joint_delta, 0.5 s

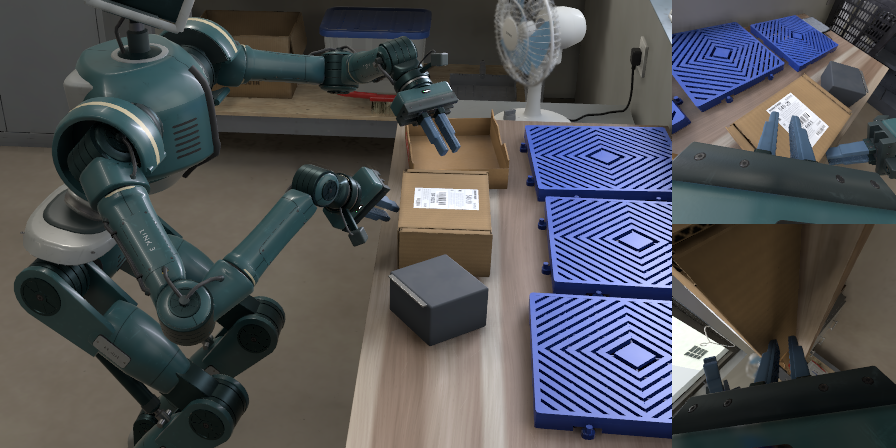R joints 48 38 -48 117 -120 58 121, 489 -26 60, 45 70 -56, -63 -19 -75, 14. L joints 72 36 -54 100 -111 62 11, 583 57 159, 57 -60 -57, -72 -69 1, 16. Torso joints 196. Base. Camera 780 -1599 948, -21 84 -50, 97 23 -2

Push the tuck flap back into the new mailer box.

L502381498262670480167500 B500500500
